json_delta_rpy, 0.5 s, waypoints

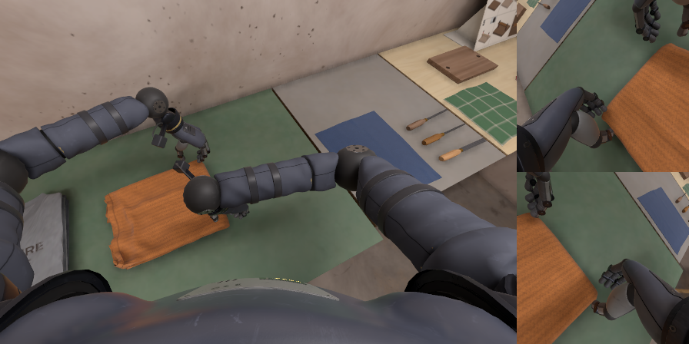R 318 101 900, -21 28 -93, 66 -66 -35, 36, tips 15 21 124, 21 72 125, 4 72 125, -12 73 122, -28 75 109. L 505 221 905, -11 32 -94, -17 93 33, 35, tips 15 -22 124, 21 -72 125, 4 -72 125, -13 -73 121, -27 -75 109. Base. Head 0 60. Camera 116 0 1491, 50 0 -87, 0 -100 0

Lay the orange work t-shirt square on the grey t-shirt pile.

{"right": {"position": {"x": 0.2, "y": 6.3, "z": -29.2}, "rotation": {"roll": 1.0, "pitch": 0.6, "yaw": -7.9}, "grip": 0.38, "thumb": {"thumb_x": 0.1, "thumb_y": -0.3, "thumb_z": 0.1}, "index": {"index_x": 0.0, "index_y": 0.1, "index_z": 0.0}, "middle": {"middle_x": 0.0, "middle_y": 0.2, "middle_z": 0.1}, "ring": {"ring_x": 0.0, "ring_y": -0.7, "ring_z": 0.0}, "little": {"little_x": 0.1, "little_y": -0.2, "little_z": 0.0}}, "left": {"position": {"x": 7.6, "y": -18.6, "z": -33.7}, "rotation": {"roll": 2.3, "pitch": 0.5, "yaw": 2.9}, "thumb": {"thumb_x": 0.0, "thumb_y": 0.4, "thumb_z": 0.1}, "index": {"index_x": 0.0, "index_y": -0.2, "index_z": 0.0}, "middle": {"middle_x": 0.0, "middle_y": 0.3, "middle_z": -0.5}, "ring": {"ring_x": 0.0, "ring_y": 0.1, "ring_z": 0.0}, "little": {"little_x": 0.1, "little_y": -0.3, "little_z": 0.0}}}
